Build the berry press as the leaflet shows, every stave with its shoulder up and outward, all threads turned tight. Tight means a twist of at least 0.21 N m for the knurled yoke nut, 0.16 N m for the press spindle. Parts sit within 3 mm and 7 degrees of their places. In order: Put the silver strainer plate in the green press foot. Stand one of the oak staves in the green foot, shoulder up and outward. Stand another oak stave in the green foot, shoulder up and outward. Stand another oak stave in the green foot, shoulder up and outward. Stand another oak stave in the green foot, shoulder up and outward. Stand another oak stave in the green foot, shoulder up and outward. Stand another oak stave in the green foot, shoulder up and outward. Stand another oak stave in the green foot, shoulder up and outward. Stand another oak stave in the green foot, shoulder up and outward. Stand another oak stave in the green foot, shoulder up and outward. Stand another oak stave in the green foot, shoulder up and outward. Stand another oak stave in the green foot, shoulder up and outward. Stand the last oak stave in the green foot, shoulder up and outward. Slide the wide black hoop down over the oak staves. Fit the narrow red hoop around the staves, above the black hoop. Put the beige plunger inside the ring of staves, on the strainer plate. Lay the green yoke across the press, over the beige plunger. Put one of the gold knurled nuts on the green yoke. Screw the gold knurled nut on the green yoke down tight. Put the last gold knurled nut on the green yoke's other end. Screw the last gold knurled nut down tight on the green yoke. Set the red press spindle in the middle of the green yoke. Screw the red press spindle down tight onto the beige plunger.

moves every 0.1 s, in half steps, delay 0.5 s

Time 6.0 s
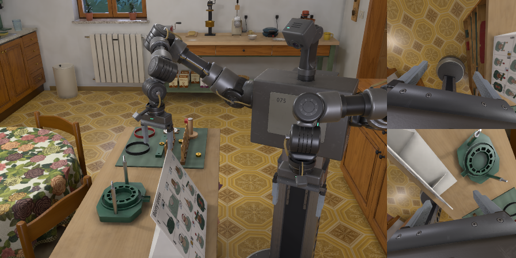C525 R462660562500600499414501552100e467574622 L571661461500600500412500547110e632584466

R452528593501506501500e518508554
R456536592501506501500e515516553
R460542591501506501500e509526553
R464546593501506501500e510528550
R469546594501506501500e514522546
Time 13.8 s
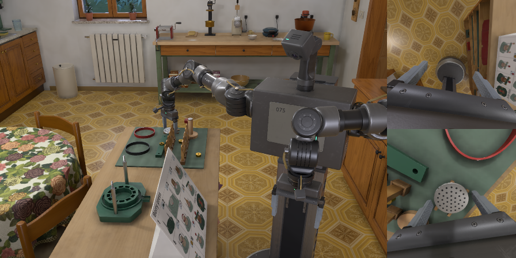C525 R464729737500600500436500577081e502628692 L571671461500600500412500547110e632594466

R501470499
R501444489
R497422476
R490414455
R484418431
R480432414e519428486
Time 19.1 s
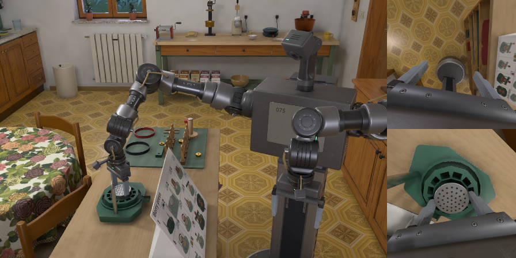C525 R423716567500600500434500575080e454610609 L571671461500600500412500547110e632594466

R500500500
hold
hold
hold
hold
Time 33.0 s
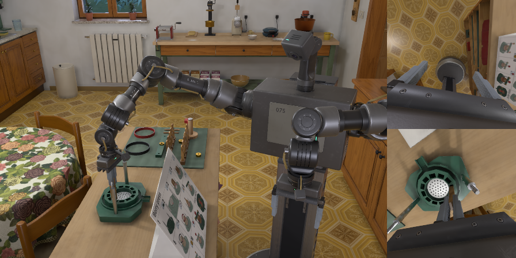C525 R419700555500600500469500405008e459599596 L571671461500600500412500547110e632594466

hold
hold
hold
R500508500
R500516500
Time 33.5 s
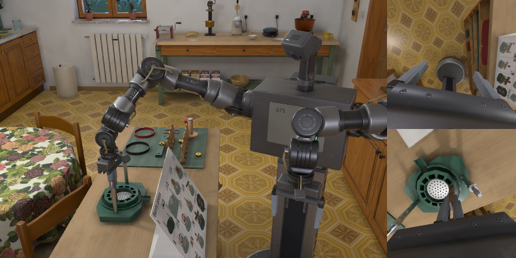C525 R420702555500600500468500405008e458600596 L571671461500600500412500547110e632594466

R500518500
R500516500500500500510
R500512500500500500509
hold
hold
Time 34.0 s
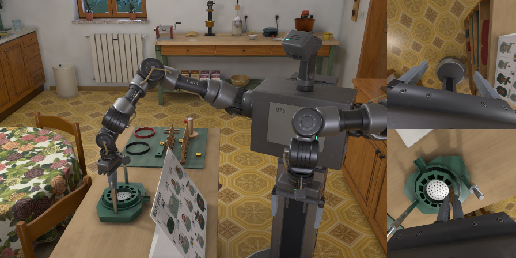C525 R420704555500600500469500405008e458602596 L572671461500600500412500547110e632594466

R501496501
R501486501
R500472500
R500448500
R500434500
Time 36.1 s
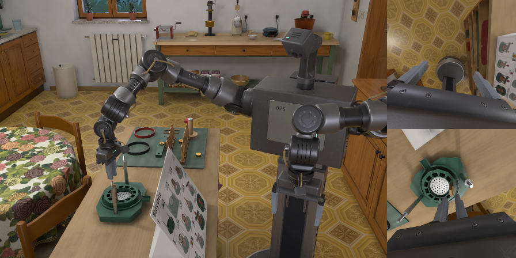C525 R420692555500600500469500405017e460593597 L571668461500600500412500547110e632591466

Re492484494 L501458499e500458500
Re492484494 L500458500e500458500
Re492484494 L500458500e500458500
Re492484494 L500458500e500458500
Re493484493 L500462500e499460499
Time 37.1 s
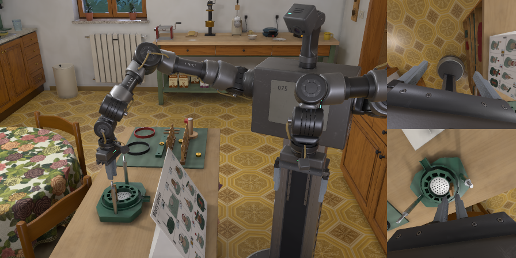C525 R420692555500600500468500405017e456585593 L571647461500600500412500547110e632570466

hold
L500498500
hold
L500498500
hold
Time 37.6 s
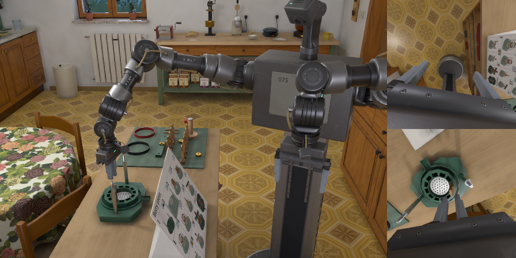C525 R420692555500600500468500405017e455583592 L571641461500600500412500547110e632564466

R501498501
R500498506 B500500502
R498498510 L506500498 B500500506
R498498513500502500500 L511500498500498500500 B500500510
R498498515 L517500495500496500500 B500500514
R497498521500504500500 L517500495500496500500 B500500517
R495498528500506500500 L516498494500496500500 B500500519
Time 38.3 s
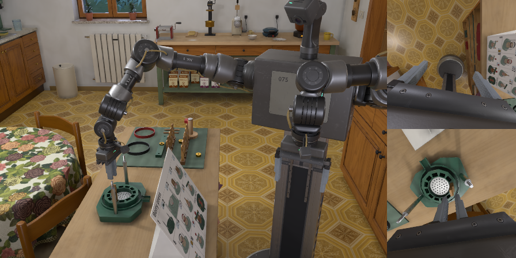C525 R420692555500600500469500405017e455582592 L571641461500600500412500547110e632564466

R493500538500506500500 L513498497 B500500520
R492500545500506500500 L508498501 B500500521
R491500548500506500500 L506500500 B500500521
R490500549500508500500 B500500520
R490500549500508500500 L500500500 B500500517
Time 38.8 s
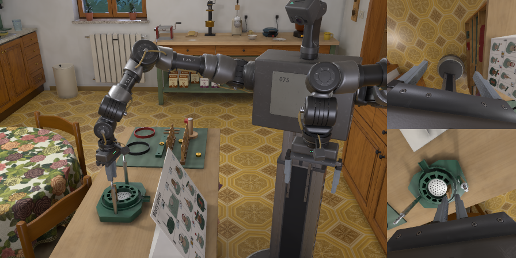C525 R421692551500600500471500404017e454582588 L581641459500600500409500541110e642564466

R490500546500506500500 L493500501 B500500514
R492500542500506500500 L489498502500502500500 B500500511
R492500536500506500500 L484498503 B500500507
R494500529 L484500503500504500500
R494500524500504500500 L484500503
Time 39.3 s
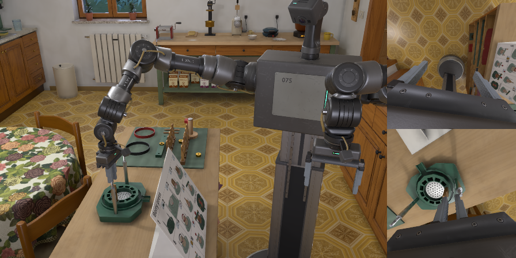C525 R421692548500600500472500404017e453582587 L593641457500600500406500533110e653564469

R496500520 L487500501500502500500
R498498513 L490500501
hold
hold
R501498501500500500505
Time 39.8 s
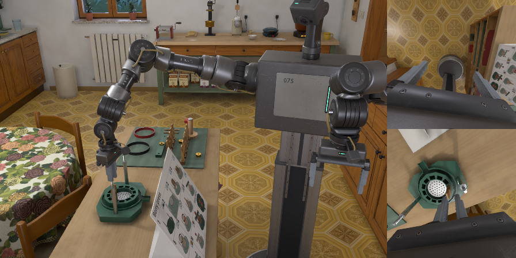C525 R420692553500600499470499405017e452583592 L593641457500600500405500533110e652564470

R508496509500494500500
R517496522500486500500
R530492543500476500500
R542488559501468501500
R547488565501464501500
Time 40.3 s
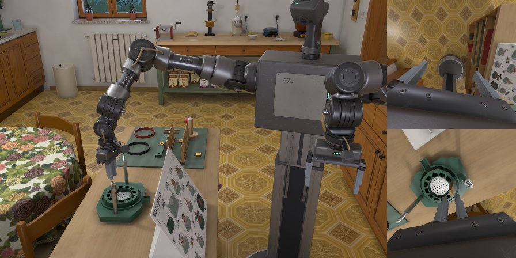C525 R420692555500600499469499405017e452582594 L591641457500600500406500533110e650564471

R550490568500462500500
R551494567501462499500
R550496565501462499500
R548496567501462499500e522454528
R548498570500462500500e524452524
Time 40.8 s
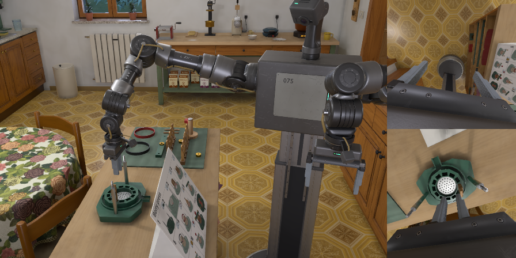C525 R427690565500600500488500401022e453579608 L591641457500600500406500533110e650564471

R548498570500462500500
R548498570500462500500
R550500568500462500500
R548500567500462500500
R547500565501462499500
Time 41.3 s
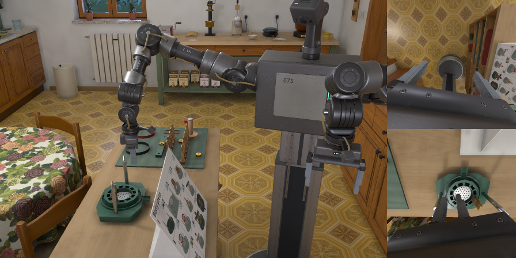C525 R440688583500600500524500403022e459569619 L591641457500600500406500533110e650564471

R548502567501462499500
R548506570500460500500
R548508570500460500500
R547508568500462500500
R548510567500462500500
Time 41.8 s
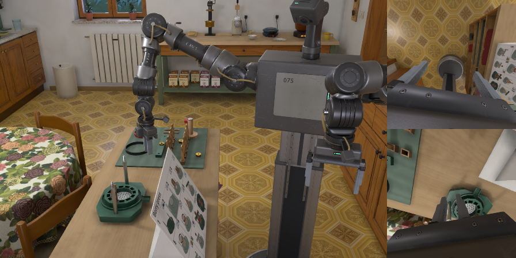C525 R453688601500600500556500417022e465561625 L591641457500600500406500533110e650564471

R548512567500462500500
R550512568500460500500
R548512567501462499500
R548514567501462499500
R548518567500462500500
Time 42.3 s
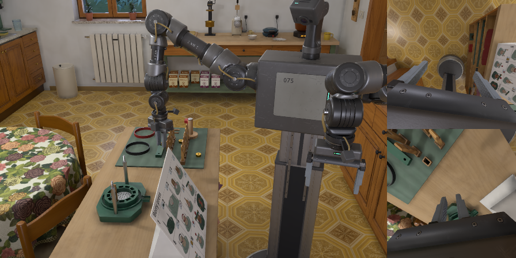C525 R465690619499600500582500442022e468559632 L591641457500600500406500533110e650564471

R544526562500464500500
R532534549500472500500
R521540530500482500500
R509536513
R503524503
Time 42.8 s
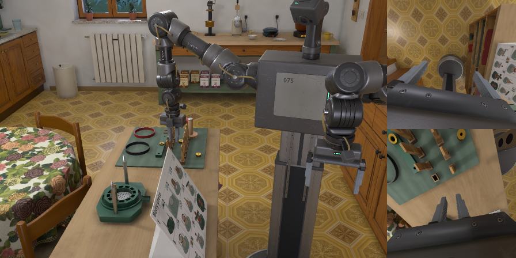C525 R478694637500600500597500474022e471562640 L591641457500600500406500533110e650564471

R500512500
R500506500
hold
hold
hold
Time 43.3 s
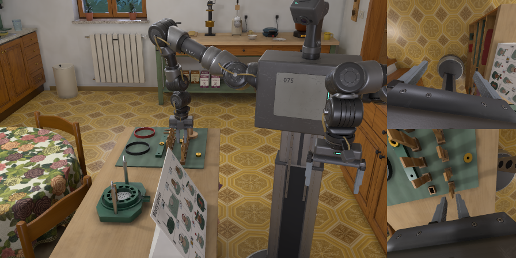C525 R484702646499600500600501492022e469572645 L591641457500600500406500533110e650564471

R500506500
R501516501500498500500
R501528501
R500536500
R500532500
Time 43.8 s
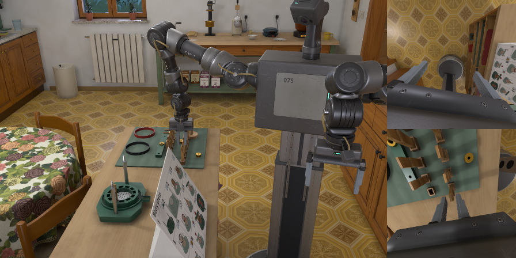C525 R484704646499600500600501492022e468574645 L591641457500600500406500533110e650564471

R499522499
R500510500
hold
R503500500
R501500501500500500478
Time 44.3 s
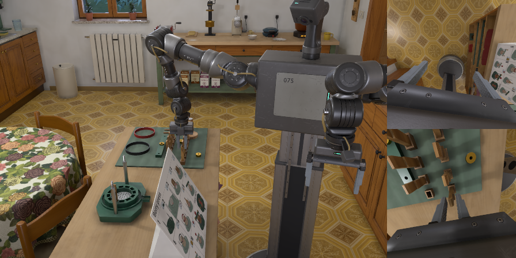C525 R484711646500600500600500493022e464582644 L591641457500600500406500533110e650564471

R500500500
hold
hold
hold
hold
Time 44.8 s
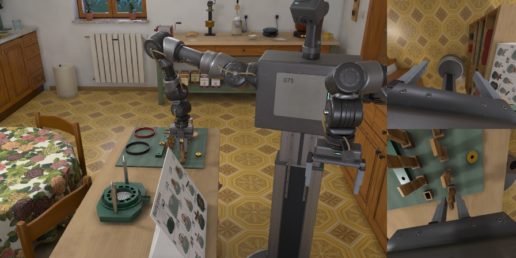C525 R484713646499600500600501493022e464583644 L592641457500600500406500533110e650564471

hold
hold
R500498500
R500488500
R500472500
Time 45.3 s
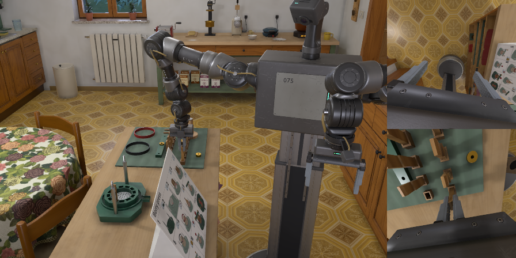C525 R484713646500600500600500493008e464583643 L591641457500600500406500533110e650564471

R500448500500502500500
R498428494499504499500
R484428479499516499500
R471440461500528500500
R463460452501536499500
R459474451500538500500
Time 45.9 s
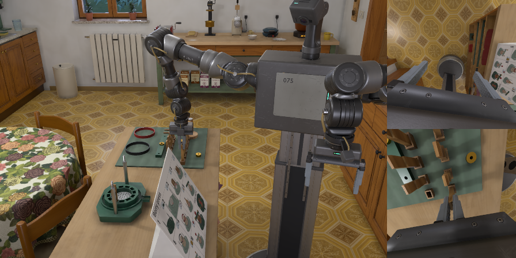C525 R484707646499600500600501492008e466577644 L591641457500600500406500533110e650564471

R459480451500538500500
R460482452500536500500
R462482451500538500500
R461482449499538501500
R459482448499538501500
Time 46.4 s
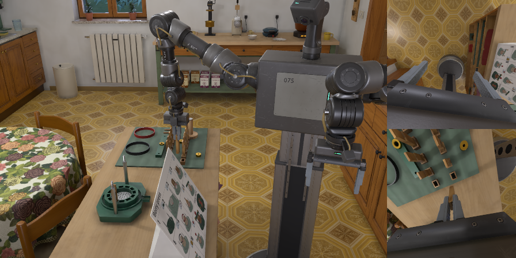C525 R477693637500600500595500468008e471560638 L591641457500600500406500533110e650564471

R461482449500538500500
R461482449500538500500
R460482452500538500500
R460480452500538500500
R462480451500538500500
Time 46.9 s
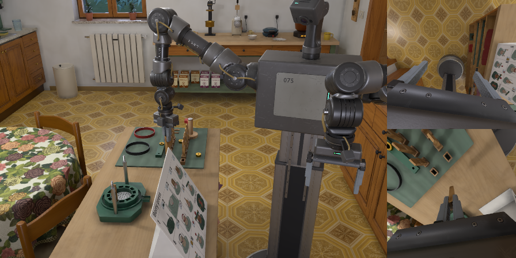C525 R467688625500600500580500440008e470557633 L591641457500600500406500533110e650564471

R461482449500538500500
R461482449500538500500
R462482451500538500500
R462482451500538500500
R461482449500538500500
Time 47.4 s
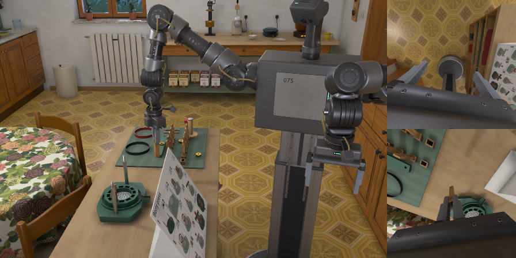C525 R456683610500600500552500414008e469554625 L591641457500600500406500533110e650564471

R461482449499538501500
R460482452499536501500
R459482451500538500500
R461482449500538500500
R461482449500538500500
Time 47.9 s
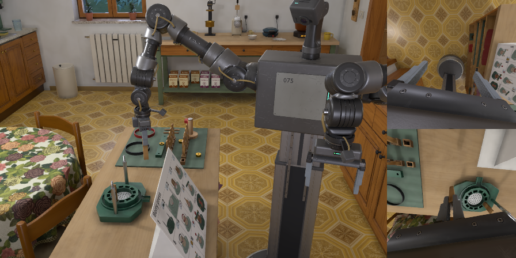C525 R446679598500600500522500402008e468554621 L591641457500600500406500533110e650564471

R460482452500538500500
R460480452500538500500
R462480451500536500500
R462482451500536500500
R461482449500538500500
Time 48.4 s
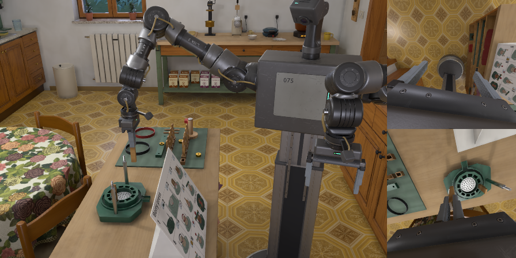C525 R435674585500600500487500401008e465556616 L591641457500600500406500533110e650564471

R461482449501538501500e492510454
R461486449501538501500e492510451
R462494451499536501500e490516453
R467514460499530501500e486528459
R475540472500524500500
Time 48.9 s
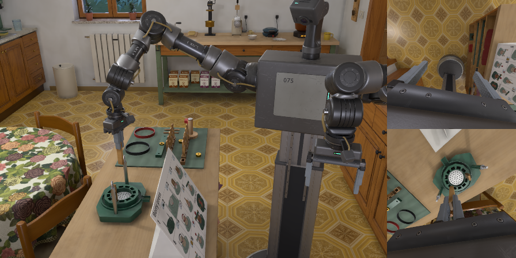C525 R425669572501600500454500411008e461560609 L591641457500600500406500533110e650564471

R487568485
R495588494499504501500
R500594500
R501590501
R501574501
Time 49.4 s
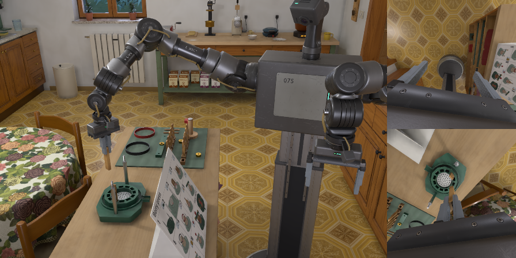C525 R415671559500600500427501432008e457567594 L592641457500600500406500533110e650564471

R501558501
R500538500
R500524500
R501512501
R503504500
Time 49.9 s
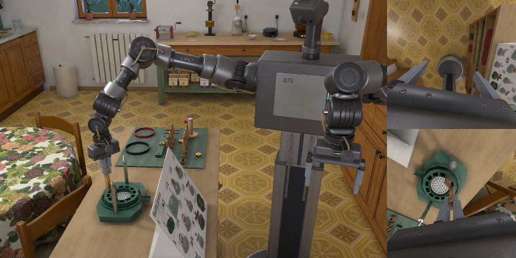C525 R414693559500600500426500433008e452582590 L591641457500600500406500533110e650564471

R501500499
hold
hold
hold
R501502501
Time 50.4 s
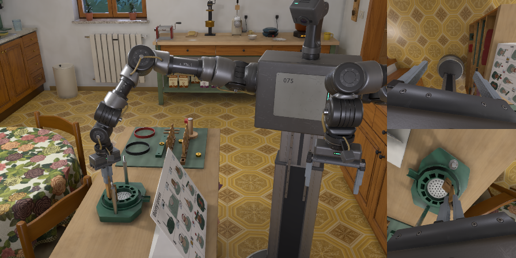C525 R414700559500600500426500433008e451586589 L591641457500600500406500533110e650564471

R503506500
R503510500
R501510499
R500508500
R500508500
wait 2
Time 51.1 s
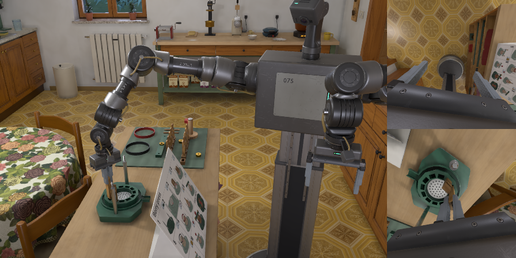C525 R414701558500600500426500433008e451587588 L591641457500600500406500533110e650564471

hold
hold
R501506501
R501514501
R500520500
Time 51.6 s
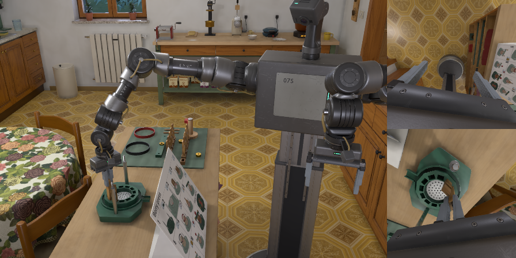C525 R414703558500600500426500433008e451588588 L591641457500600500406500533110e650564471

R500518500501500499510
R500510500501500499509
hold
hold
R501496501
R501488501
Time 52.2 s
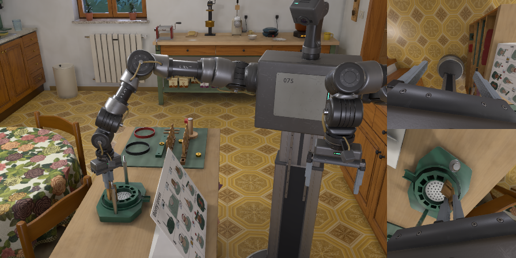C525 R414706558500600500426500433013e451591586 L591641457500600500406500533110e650564471

R501474501
R503448503500502500500
R506430510500504500505
R519426537500508500500
R533436564500514500500e513446584
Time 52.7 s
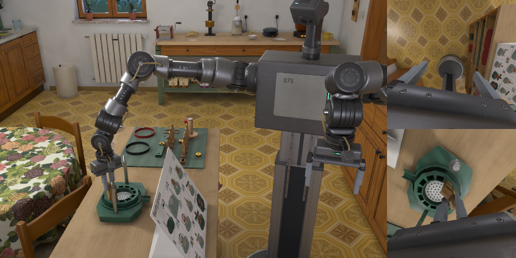C525 R414706559500600500426500433017e451590586 L591641457500600500406500533110e650564471

R543454585500518500500e517456597
R547470595501520499500e521462593
R549484598501522499500e524464585
R549488598501524499500e530458570
R552494598501522499500
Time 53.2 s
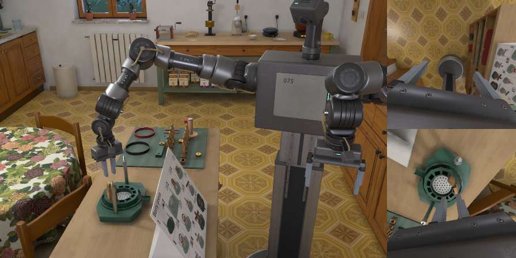C525 R418690566500600500422499438022e453578600 L591641456500600500406500533110e650564471

R551500597501522499500
R550506599500522500500
R549510598500522500500
R549514598501522499500
R548516596501522499500
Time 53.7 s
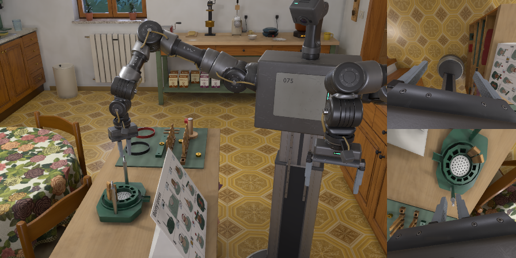C525 R430685591500600500411500454022e460568621 L591641457500600500406500533110e650564471

R547516595500522500500
R549516595500522500500
R549514598500522500500
R549516598500522500500
R548516596500522500500
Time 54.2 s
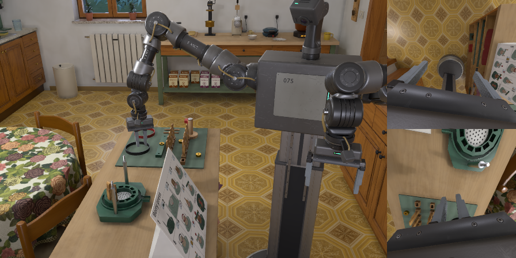C525 R444688617500600500404500474022e467562633 L591641457500600500406500533110e650564471

R548516596501522499500
R544522589501520499500
R539530578500516500500
R528538556500512500500
R517540531
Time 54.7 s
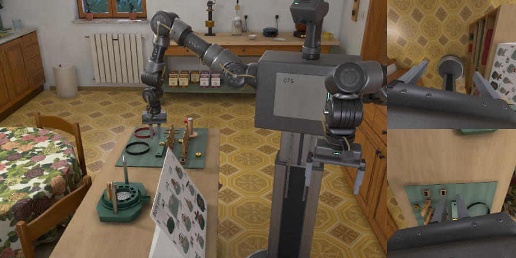C525 R457692642500600500400500494022e473561643 L591641457500600500406500533110e650564471

R505532512501502499500
R501522501
R501512499
hold
R501500501
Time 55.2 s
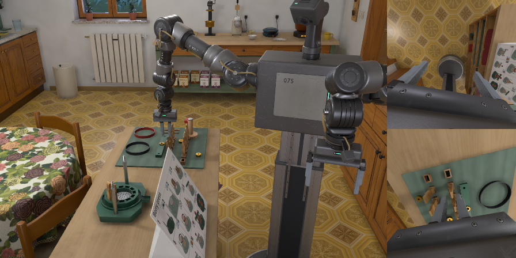C525 R465701660500600500400500507022e474569650 L592641457500600500406500533110e650564471

hold
hold
hold
R499508499
R499516496499502501500
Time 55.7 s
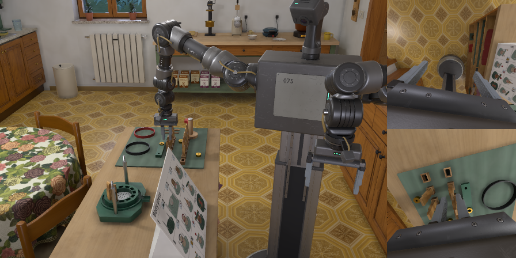C525 R466704660500600500400500507022e472572650 L591641457500600500406500533110e650564471

R499528496
R499536499500500500500
R500534500
R500522500
R501510499
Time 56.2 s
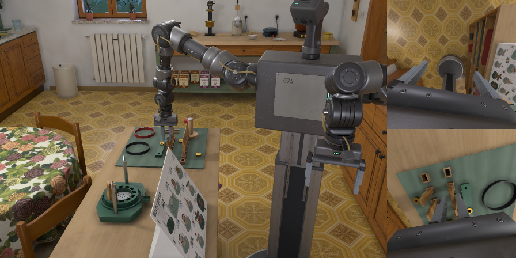C525 R465706660500600500400500508022e472574651 L591641457500600500406500533110e650564471

hold
hold
R500500500500500500478
hold
hold
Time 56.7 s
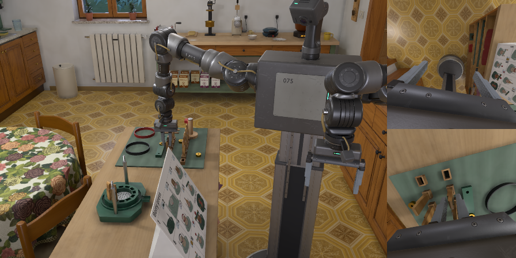C525 R465713660500600500400500508022e469580650 L591641457500600500406500533110e650564471

hold
R500496500
R500486500
R501472501
R501448499500498500500
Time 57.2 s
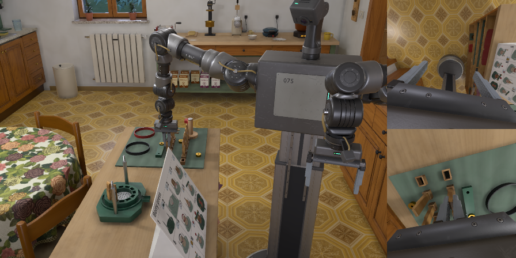C525 R465713660500600500400500508008e469581650 L591641457500600500406500533110e650564471

R499428496500494500500
R490428482500482500500
R483444469500470500500
R480460462500464500500
R478472463500462500500
